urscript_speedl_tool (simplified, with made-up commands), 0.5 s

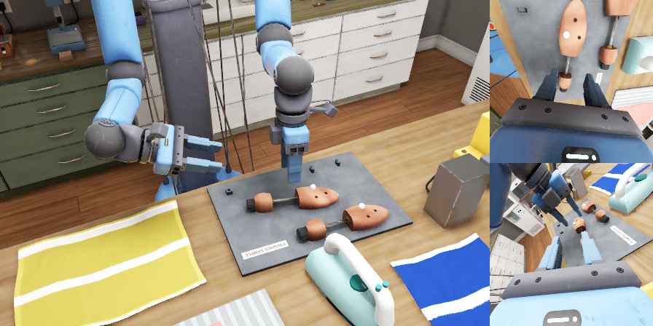R -79 552 677, 93 34 14, 2 33 -94, 39. L 85 613 703, 1 99 -11, 15 -11 -98, 50. Base. Camera 733, -2 64 77, 100 3 0

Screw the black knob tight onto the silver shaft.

halt
